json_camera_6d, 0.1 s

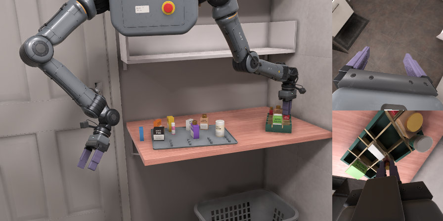R 651 9 1642, 4 97 26, 77 -20 61, 15. L -301 210 1154, -34 87 -35, -61 8 79, 94. Base. Camera 536, -4 -97 -25
{"right": {"position": [0.651, 0.009, 1.642], "rotation": [-0.638, -0.175, 0.749, 0.769, -0.195, 0.609], "gripper": 0.015}, "left": {"position": [-0.301, 0.210, 1.154], "rotation": [-0.718, -0.484, -0.500, -0.606, 0.083, 0.791], "gripper": 0.094}, "base": [0.000, 0.000, 0.000]}

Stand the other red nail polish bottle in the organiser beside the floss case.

{"right": {"position": [0.651, 0.010, 1.641], "rotation": [-0.639, -0.176, 0.749, 0.768, -0.193, 0.610], "gripper": 0.029}, "left": {"position": [-0.302, 0.210, 1.154], "rotation": [-0.718, -0.484, -0.500, -0.607, 0.083, 0.791], "gripper": 0.094}, "base": [0.000, 0.000, 0.000]}
